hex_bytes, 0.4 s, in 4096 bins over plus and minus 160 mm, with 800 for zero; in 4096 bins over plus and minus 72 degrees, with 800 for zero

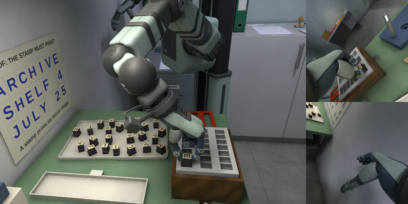R -136 175 1071, 0 100 0, -93 0 -36, 81, tips 13 -10 103, 18 89 104, 3 90 105, -11 90 102. L 56 329 366, -2 100 0, -99 -2 12, 5, tips 13 -27 104, 13 -52 105, 5 -38 53, -9 -36 47. Base. Camera 425, -2 47 88, 100 5 0

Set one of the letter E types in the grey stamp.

7F47FD8008008008000008008008008008008008008008008008008007EC80E87E800800800FFF8008008007F980C7F48008017F08008007F1800800800
